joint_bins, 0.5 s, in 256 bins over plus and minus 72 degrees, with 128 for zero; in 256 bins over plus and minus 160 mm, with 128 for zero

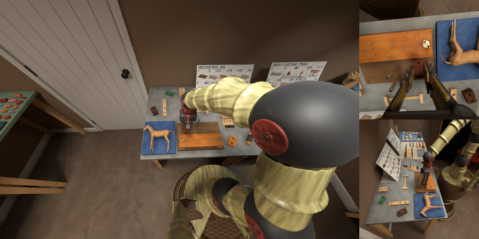R joints -21 -9 33 114 0 40 21, 408 147 104, 1 1 -100, 1 100 1, 25. Torso joints 175. Base. Head 0 58. Camera 43 193 801, 52 0 -85, 0 -100 0

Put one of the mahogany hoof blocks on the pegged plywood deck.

132 115 131 145 127 121 121 32 128 128 128 128 128 128
